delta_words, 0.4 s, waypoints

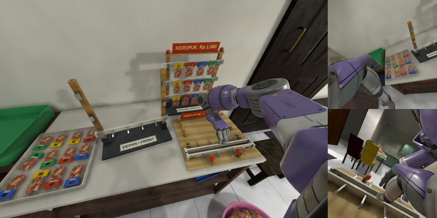R 297 481 332, 19 91 -38, 16 -41 -90, 20, tips 15 30 124, 21 64 125, 4 64 125, -12 65 121. L -426 135 -51, 0 100 0, 53 0 -85, 96, tips 15 12 123, 21 -106 124, 4 -106 125, -13 -107 122. Base. Head -32 40. Camera 1275, 0 64 77, 100 0 0

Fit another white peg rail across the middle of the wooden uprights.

R left 1 down 44 away 6 tipaway 4 tipleft 1 close 1t500501500i500499500m500500500r500501500 L right 0 B500500500
